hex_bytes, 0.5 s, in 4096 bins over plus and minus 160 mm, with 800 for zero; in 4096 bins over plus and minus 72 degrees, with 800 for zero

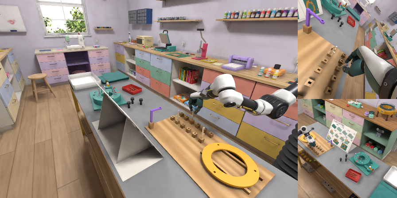R 246 409 659, -3 100 6, -54 -7 84, 4, tips 15 33 125, 15 61 125, 6 44 74, -10 40 66, -21 39 59. Base. Camera 504, 0 46 89, 100 -1 0

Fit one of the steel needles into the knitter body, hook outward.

7FF807805800800800FFF80788480680C79F802800800800800800800800800800800800800
